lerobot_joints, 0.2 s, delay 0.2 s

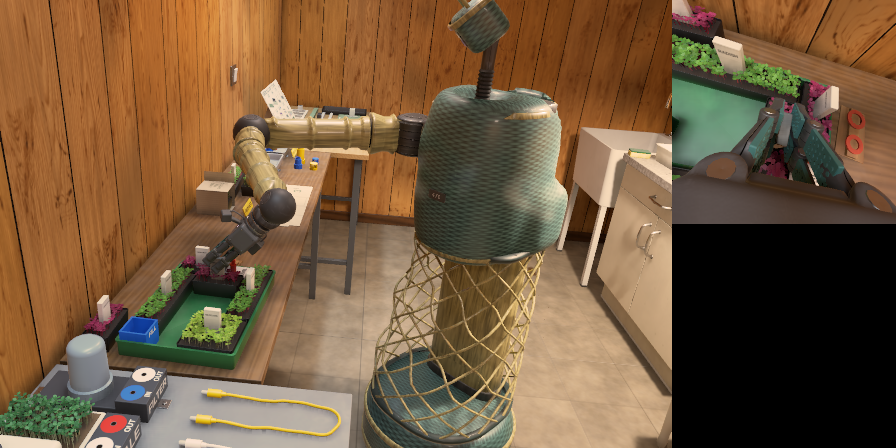R joints 90 36 84 104 50 105 115, 823 -195 924, 43 -53 -73, -77 -64 1, 12. Torso joints 605. Base. Camera 1454 908 1575, -63 -67 -39, -74 66 6
{"j1.pos": 89.6, "j2.pos": 36.3, "j3.pos": 83.7, "j4.pos": 104.2, "j5.pos": 49.7, "j6.pos": 104.6, "j7.pos": 114.9, "grip.pos": 10, "t1.pos": 604.9, "forward.pos": 0.0, "left.pos": 0.0, "turn_left.pos": 0.0}

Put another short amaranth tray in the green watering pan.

{"j1.pos": 89.2, "j2.pos": 36.4, "j3.pos": 83.4, "j4.pos": 104.3, "j5.pos": 49.4, "j6.pos": 104.2, "j7.pos": 115.2, "grip.pos": 2, "t1.pos": 605.0, "forward.pos": 0.0, "left.pos": 0.0, "turn_left.pos": 0.0}
